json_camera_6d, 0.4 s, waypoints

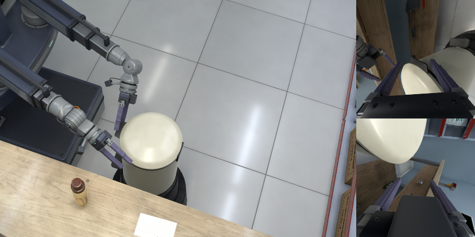R -198 164 1628, 71 68 17, 47 -28 -84, 80. L -233 27 1757, -24 95 18, 9 -17 98, 80. Camera 2340, 8 -48 -88
{"right": {"position": [-0.198, 0.164, 1.628], "rotation": [0.526, -0.677, 0.514, 0.466, -0.276, -0.841], "gripper": 0.080}, "left": {"position": [-0.233, 0.027, 1.757], "rotation": [-0.966, -0.252, 0.050, 0.094, -0.166, 0.982], "gripper": 0.080}}

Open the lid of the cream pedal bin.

{"right": {"position": [-0.198, 0.164, 1.628], "rotation": [0.526, -0.678, 0.514, 0.467, -0.276, -0.840], "gripper": 0.080}, "left": {"position": [-0.224, 0.010, 1.721], "rotation": [-0.962, -0.264, -0.064, -0.065, -0.005, 0.998], "gripper": 0.080}}
